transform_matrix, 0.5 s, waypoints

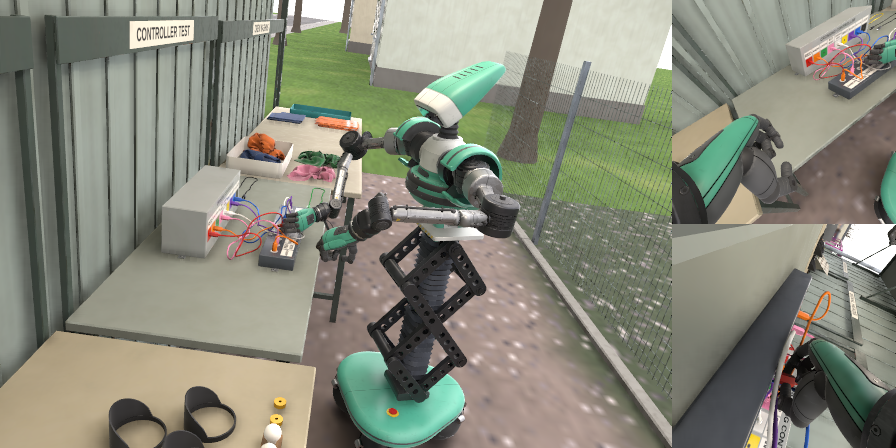R 529 -178 887, 88 -37 -30, 39 92 1, 1, tips 14 35 105, 18 57 108, 7 45 62, -10 43 56, -22 42 51. L 486 407 1041, -16 -25 -95, -86 51 1, 12, tips 17 -28 106, 17 -66 108, 7 -44 74, -9 -40 66, -21 -39 60. Base. Camera 897 1628 1646, -29 -89 -36, -96 26 13
right matrix: -0.268 0.389 0.881 0.529 0.129 0.921 -0.368 -0.178 -0.955 0.015 -0.297 0.887; gripper: 0.001; thumb: 0.014 0.035 0.105; index: 0.018 0.057 0.108; middle: 0.007 0.045 0.062; ring: -0.010 0.043 0.056; little: -0.022 0.042 0.051
left matrix: -0.482 -0.862 -0.157 0.486 -0.824 0.507 -0.254 0.407 0.299 0.007 -0.954 1.041; gripper: 0.012; thumb: 0.017 -0.028 0.106; index: 0.017 -0.066 0.108; middle: 0.007 -0.044 0.074; ring: -0.009 -0.040 0.066; little: -0.021 -0.039 0.060
base: 0.000 0.000 0.000

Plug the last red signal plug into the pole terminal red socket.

right matrix: -0.272 0.388 0.881 0.536 0.126 0.921 -0.368 -0.178 -0.954 0.011 -0.299 0.892; gripper: 0.000; thumb: 0.020 0.054 0.095; index: 0.023 0.037 0.095; ring: -0.010 0.043 0.055
left matrix: -0.482 -0.862 -0.158 0.487 -0.824 0.507 -0.253 0.406 0.298 0.008 -0.954 1.041; index: 0.018 -0.066 0.107; middle: 0.007 -0.044 0.075
